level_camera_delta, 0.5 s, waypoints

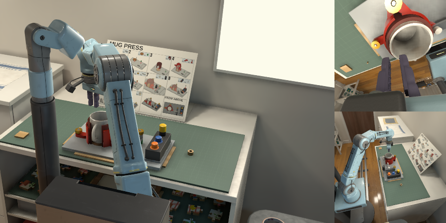R -240 730 1449, 1 100 -2, 86 -2 -51, 15. Base. Camera 1762, 2 46 89, 100 -5 0

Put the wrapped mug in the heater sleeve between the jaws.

R525435430500500499525 B500501500
